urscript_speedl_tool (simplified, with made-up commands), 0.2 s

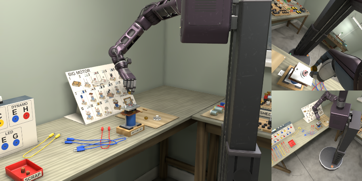R -27 392 1424, -1 100 0, 63 0 -78, 8, tips 15 25 104, 13 52 105, 6 38 53, -8 36 47, -18 35 43. Base. Camera 599, 0 26 97, 100 0 0

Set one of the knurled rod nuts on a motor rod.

speedl(in_tool([-0.033, 0.005, 0.004, 0.02, 0.01, -2.03]), a=5)
rq_move(255)
set_thumb([0.000, 0.000, 0.000])
set_index([0.000, 0.000, 0.000])
set_middle([0.000, 0.000, 0.000])
set_ring([0.000, 0.000, 0.000])
set_little([0.000, 0.000, 0.000])
set_base([0.000, 0.000, 0.00])
